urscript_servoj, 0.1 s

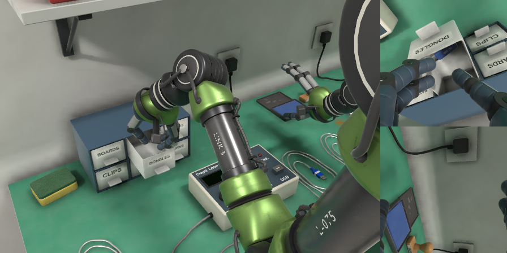R joints 0 -10 115 0 -65 0, 599 -220 147, 98 0 -18, 18 0 98, 126, tips 0 -75 146, 12 74 147, -12 74 147. L joints -9 8 114 -37 -85 -116, 586 204 163, 33 -5 -94, 52 85 14, 19, tips 0 18 145, 12 -17 147, -12 -17 147. Torso joints 641. Camera 8 461 655, 69 -42 -59, -52 -85 0
servoj([-0.0012, -0.1824, 2.0094, -0.0004, -1.1340, 0.0000]) # right
rq_move(0) # right
set_thumb([0.000, -0.075, 0.146]) # right
set_index([0.012, 0.074, 0.147]) # right
set_middle([-0.012, 0.074, 0.147]) # right
servoj([-0.1656, 0.1320, 1.9922, -0.6429, -1.4806, -2.0179]) # left
rq_move(217) # left
set_thumb([0.000, 0.018, 0.145]) # left
set_index([0.012, -0.017, 0.147]) # left
set_middle([-0.012, -0.017, 0.147]) # left
set_torso([0.641])

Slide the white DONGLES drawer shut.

servoj([-0.2133, 0.0318, 2.0823, -0.7452, -1.5130, -1.8147]) # left
set_middle([-0.012, -0.018, 0.147]) # left
